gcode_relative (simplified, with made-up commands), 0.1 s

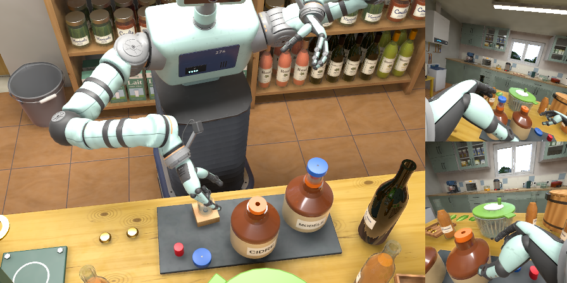R 649 -105 174, 24 71 -66, 95 -32 0, 36, tips 13 6 104, 12 73 105, 5 36 62. L 418 165 345, 47 -74 -49, -88 -46 -15, 81, tips 13 10 103, 18 -89 104, 3 -89 105. Base. Camera 1214 -262 1085, -61 16 -77, 26 97 -1

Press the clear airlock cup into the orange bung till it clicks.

T1 G91 G1 X-11.5 Y-13.9 Z-13.8 A0.7 B-0.2 C0.6 S36.1
